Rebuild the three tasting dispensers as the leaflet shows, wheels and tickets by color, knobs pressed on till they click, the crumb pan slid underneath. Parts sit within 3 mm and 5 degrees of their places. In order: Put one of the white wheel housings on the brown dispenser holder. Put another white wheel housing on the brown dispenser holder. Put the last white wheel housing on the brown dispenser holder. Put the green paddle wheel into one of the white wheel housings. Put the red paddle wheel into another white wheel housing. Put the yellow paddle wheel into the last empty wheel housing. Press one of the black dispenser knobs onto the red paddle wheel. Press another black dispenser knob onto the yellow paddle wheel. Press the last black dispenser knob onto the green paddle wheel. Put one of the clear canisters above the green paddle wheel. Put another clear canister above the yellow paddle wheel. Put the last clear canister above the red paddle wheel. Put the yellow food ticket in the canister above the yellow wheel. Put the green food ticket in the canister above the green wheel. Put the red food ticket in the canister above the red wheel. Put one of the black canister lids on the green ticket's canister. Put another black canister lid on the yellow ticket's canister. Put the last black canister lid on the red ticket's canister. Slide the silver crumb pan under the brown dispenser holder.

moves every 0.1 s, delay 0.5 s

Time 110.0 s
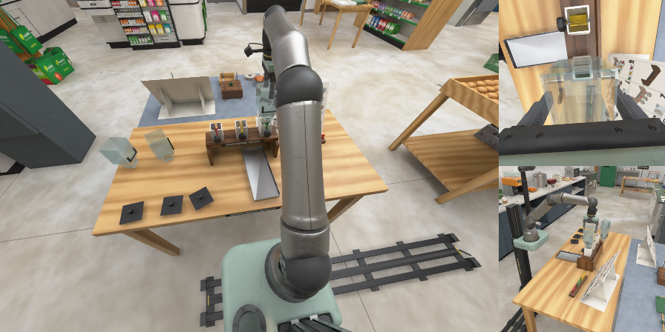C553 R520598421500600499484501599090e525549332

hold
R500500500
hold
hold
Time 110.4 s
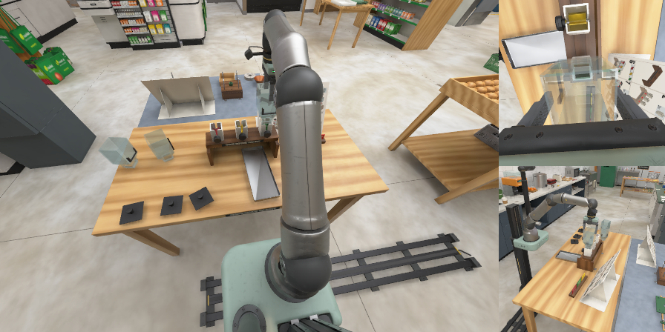C553 R520601422500600499484501599090e525549332

R500501500500500500510
hold
R500500500
hold
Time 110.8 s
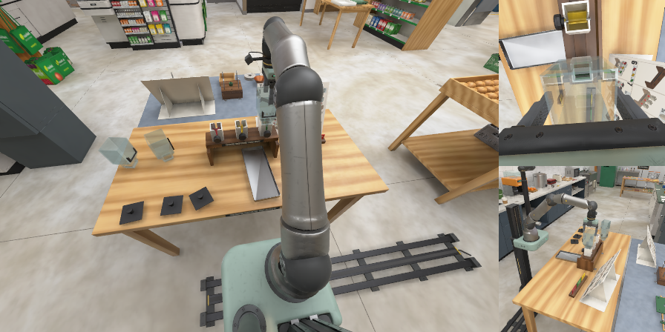C553 R520604422500600499484501599090e525549332

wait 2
R500487500
R499474500
R496471499500499501500
R489477499499497501500
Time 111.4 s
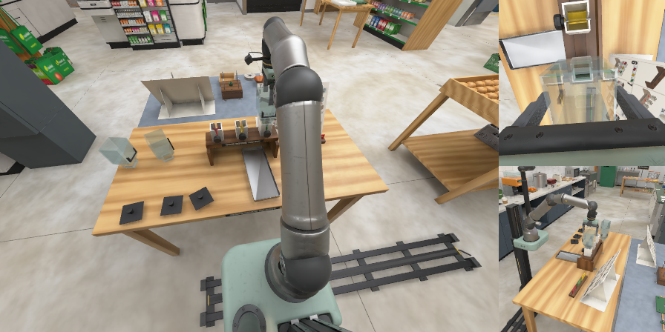C553 R520604422500600499484501599100e525549332

R475488499499495501500
R460499498499493502504
R452509496499492503500
R449516496498492503505
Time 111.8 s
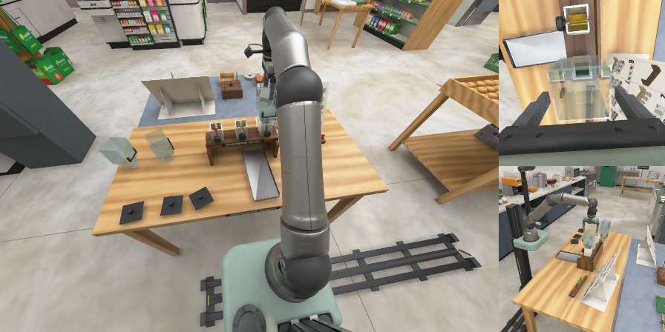C553 R520597422500600499484501599100e525549332

R448520497498492503500
R448523497499492503500
R449524496499491504500
R449525496499491504500
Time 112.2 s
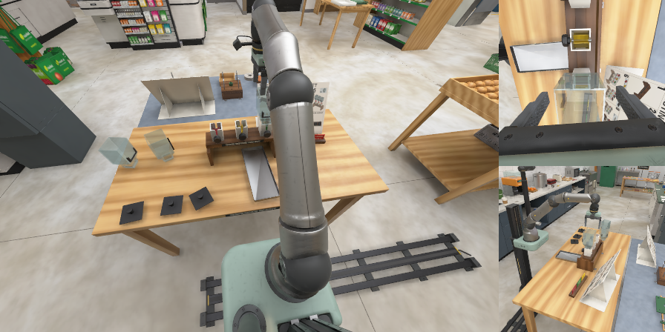C553 R509593421498600498477501597103e521552334

R450527497499492504500
R452528497499492504500
R454530497499491504500
R458532497500492503500
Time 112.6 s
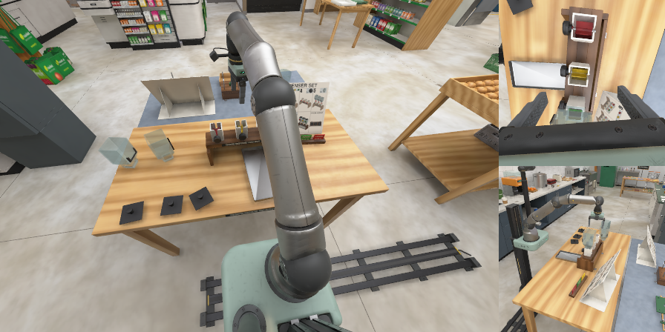C553 R484602419494600495463502593108e513556335

R469529498500494503500
R482523498500495502500
R493513500
hold
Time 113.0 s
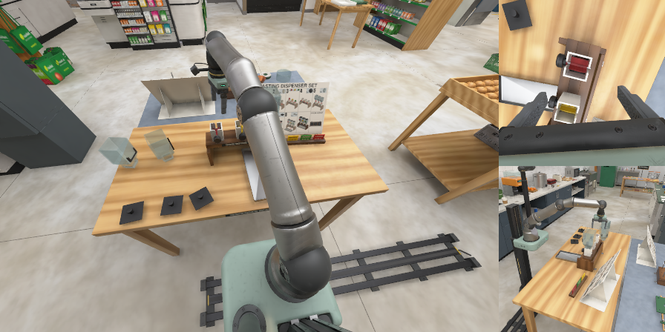C553 R462614417489599492451502587108e504563338

R500500500500500501500
hold
B500501500
B500507500
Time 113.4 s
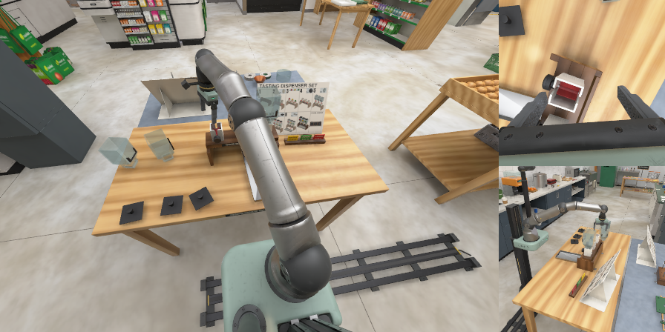C553 R450626416487599490443500582108e498571341

B500517500
B500529500
B500540499
B500550499
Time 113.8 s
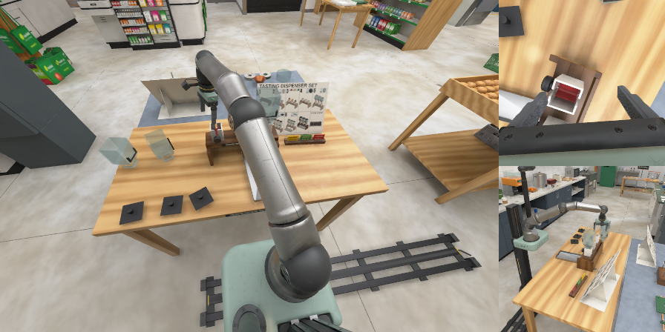C553 R450626416486598490443500582108e498571341

B500557499
B500561499
B500562499
B500562499
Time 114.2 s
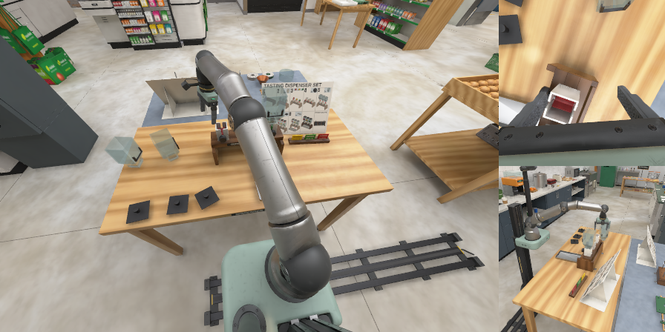C553 R450626416485598490443500582108e500571341

B500560499
B500555499
B500547499
B500538500
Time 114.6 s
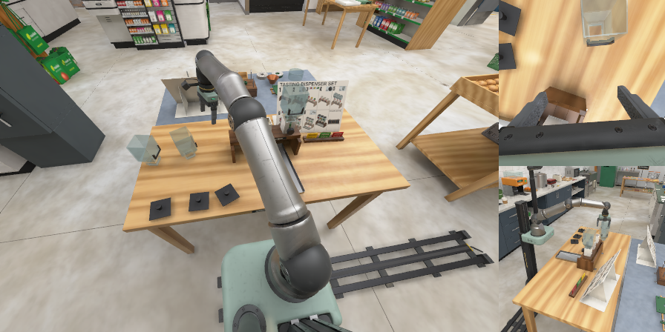C553 R450626416486598490443500582108e502571341

B500527500
B500515500
hold
hold
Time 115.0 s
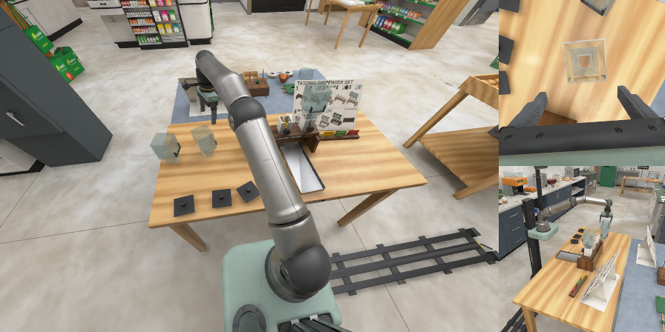C553 R450626416486599490443500582108e501571341

hold
hold
hold
hold
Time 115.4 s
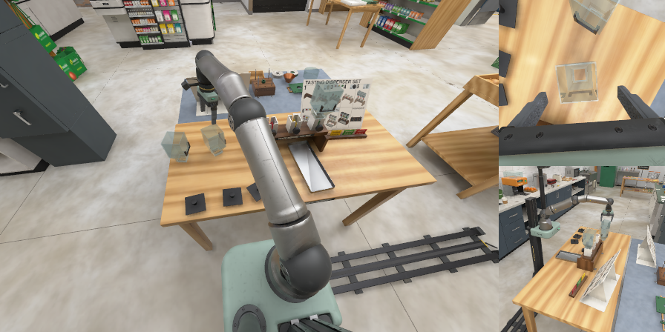C553 R450626416486599490443500582108e499571341

R499513499
R498526499
R498529499
R499524499500499500500
R500514499
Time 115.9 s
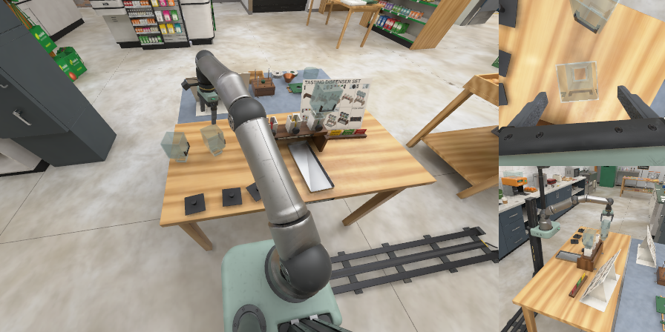C553 R450626416486599490443500582108e498571341

R500505500
hold
hold
R502508496
